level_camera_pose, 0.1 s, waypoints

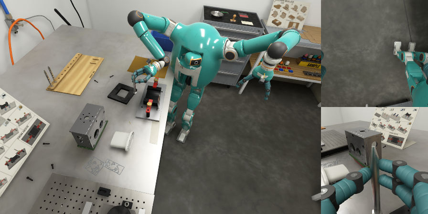R -93 701 817, -72 17 -67, -68 1 74, 7, tips 0 -12 145, 12 12 147, -12 12 146. L 527 612 686, 0 100 -1, -87 1 50, 126, tips 0 75 145, 12 -74 147, -12 -74 147. Base. Camera 1804, 6 75 66, 100 -8 0
R477675454428517433432501574007t500500500i500500500m500500500 L632653422500600499413501550126t500500500i500500500m500500500 B500500500

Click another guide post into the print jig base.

R485676447435517426425501566000t500510496i500491497m500491496 L632653422500600500413500550126
